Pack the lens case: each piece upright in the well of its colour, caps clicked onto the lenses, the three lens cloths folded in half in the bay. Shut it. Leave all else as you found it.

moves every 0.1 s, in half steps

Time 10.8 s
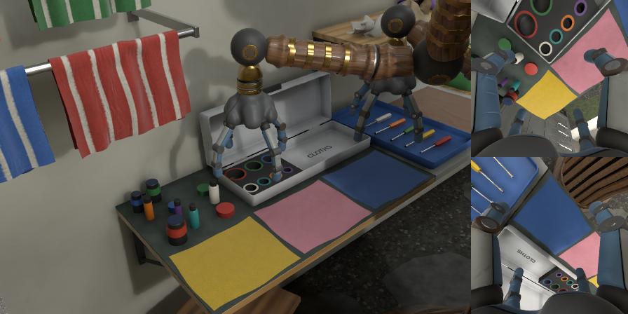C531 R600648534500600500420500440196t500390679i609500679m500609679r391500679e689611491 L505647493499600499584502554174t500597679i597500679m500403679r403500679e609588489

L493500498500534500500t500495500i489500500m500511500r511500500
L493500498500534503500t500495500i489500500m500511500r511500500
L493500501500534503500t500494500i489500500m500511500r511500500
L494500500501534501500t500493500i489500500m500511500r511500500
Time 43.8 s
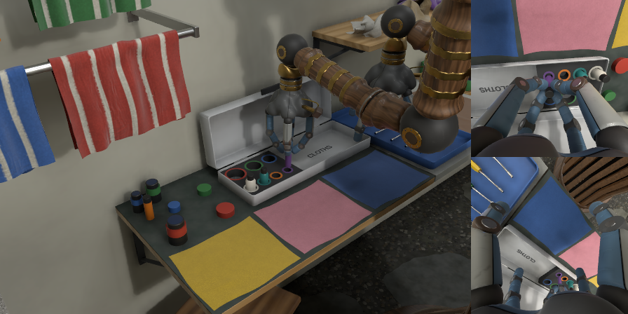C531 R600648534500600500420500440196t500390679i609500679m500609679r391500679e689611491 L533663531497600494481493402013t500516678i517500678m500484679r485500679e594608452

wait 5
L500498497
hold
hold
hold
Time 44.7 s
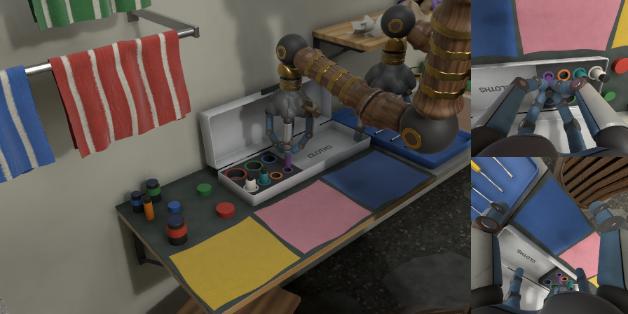C531 R600648534500600500420500440196t500390679i609500679m500609679r391500679e689611491 L533663531497600494481494402012t500516679i517500678m500484679r485500679e594608451

L500502497
L500506497
L500510497
L501510499e505498506
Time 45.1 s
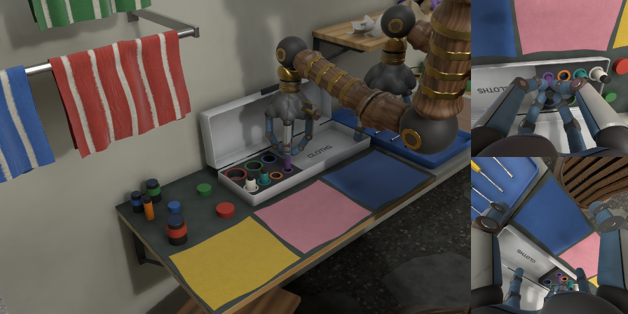C531 R600648534500600500420500440196t500390679i609500679m500609679r391500679e689611491 L532665531497600494481494402012t500516679i517500678m500484679r485500679e594608451

L501510499
L501510499
L500510497
L501510499
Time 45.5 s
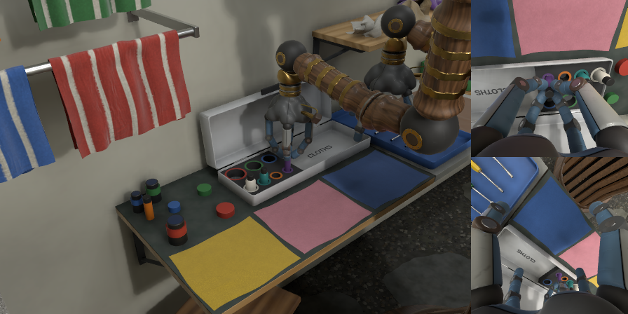C531 R600648534500600500420500440196t500390679i609500679m500609679r391500679e689611491 L532667531497600494481494402012t500516679i517500678m500484679r485500679e594608451

L501510499
L501508499
L501508499
L501510499
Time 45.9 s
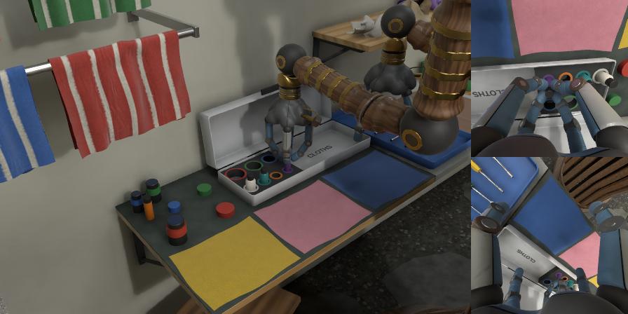C531 R600648534500600500420500440196t500390679i609500679m500609679r391500679e689611491 L532669531497600494481494402012t500516679i517500678m500484679r485500679e594608450

L501510499
L501510499
L503510497
L502510496
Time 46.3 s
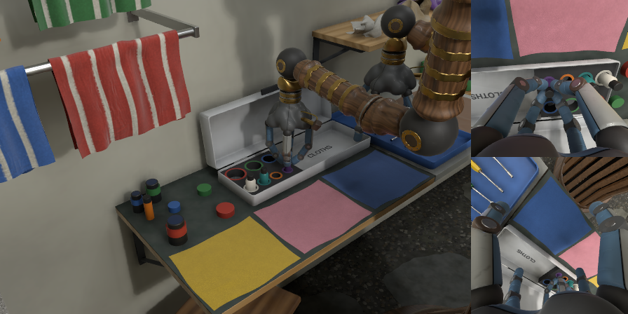C531 R600648534500600500420500440196t500390679i609500679m500609679r391500679e689611491 L533672531497600494481494402012t500516679i517500678m500484679r485500679e594608450

L500510497
L500508497
L501506499
L501498499t500490494i488501494m500515492r515500492
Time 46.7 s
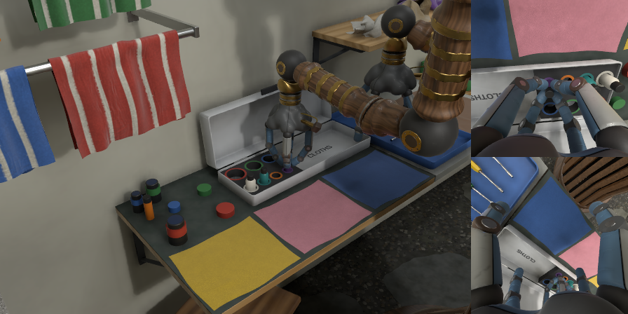C531 R600648534500600500420500440196t500390679i609500679m500609679r391500679e689611491 L532673531497600494481494402012t500516679i517500678m500484679r485500679e593608449

hold
hold
hold
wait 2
Lt500494497i493500497m500508496r508500496
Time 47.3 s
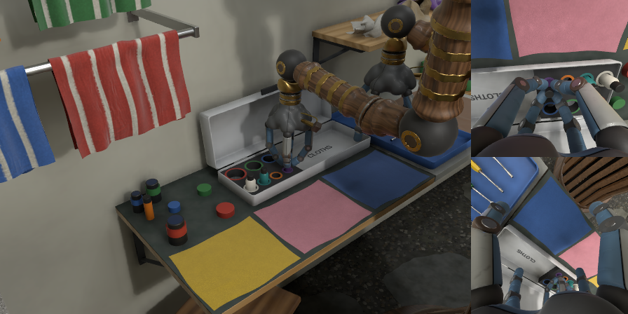C531 R600648534500600500420500440196t500390679i609500679m500609679r391500679e689611491 L532673531497600494481494402013t500517679i518500679m501484679r484500679e593608449

Lt500499500i499500500m500501500r501500500
Lt500501500i501500500m500499500r499500500
Lt500502500i501500500m500499500r499500500
Lt500502499i502500499m500498499r498500499
Lt500502499i503500499m500497499r497500499
Lt500507499i509500499m500491499r490500499
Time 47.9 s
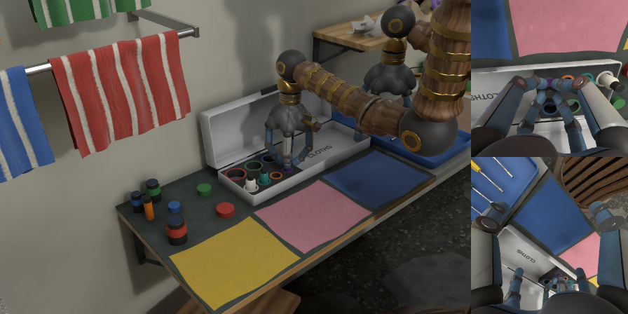C531 R600648534500600500420500440196t500390679i609500679m500609679r391500679e689611491 L532673531497600494481494402019t500520678i520500678m501481679r481500679e593608449

Lt500507500i508500500
Li505500501
Lm499497501r497500501
hold
hold
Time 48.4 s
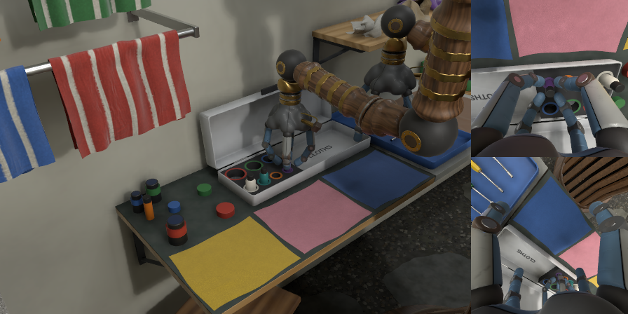C531 R600648534500600500420500440196t500390679i609500679m500609679r391500679e689611491 L532673531497600494481494402033t500526678i527500679m500473679r473500679e593608449

hold
L501476499t500502501i502500500m500499500r499500500
L500452497
L490446490t500502500
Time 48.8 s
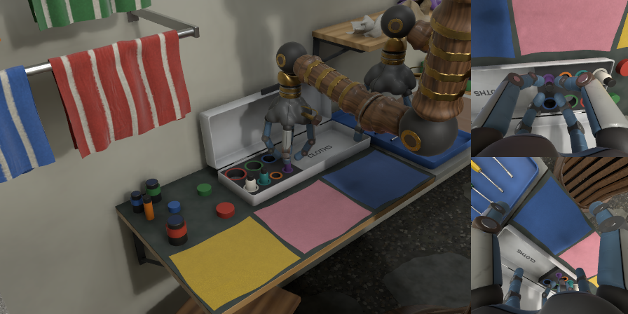C531 R600648534500600500420500440196t500390679i609500679m500609679r391500679e689611491 L532666531497600494481494402035t500528679i528500679m500472679r472500679e594608450

L475454482
L454468474
L435484468500502500500
L422494466499506501500e492492532
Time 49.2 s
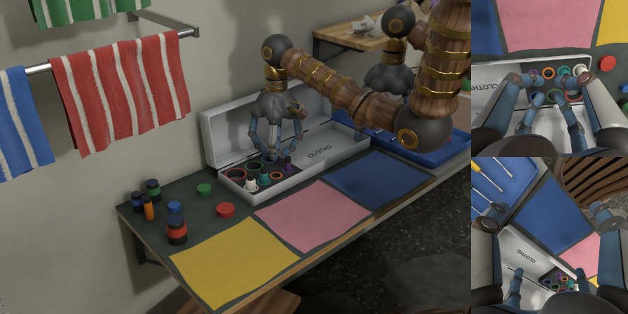C531 R600648534500600500420500440196t500390679i609500679m500609679r391500679e689611491 L523661526497600494480494402036t500528679i529500679m500472679r472500679e592608452

L419498466499506501500
L420498468499506501500
L419498466499506501500
L419498466499506501500
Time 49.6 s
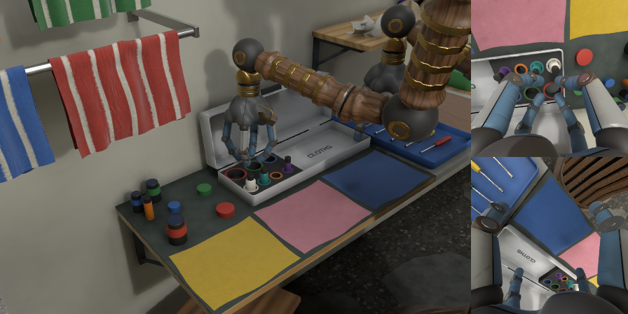C531 R600648534500600500420500440196t500390679i609500679m500609679r391500679e689611491 L502661518498600493475493404036t500528679i529500679m500472679r472500679e588605460

L418498467e472484540
L416498466498504504500e469482540
L418498467498506504500e462482535
L420498468500506503500e456482532
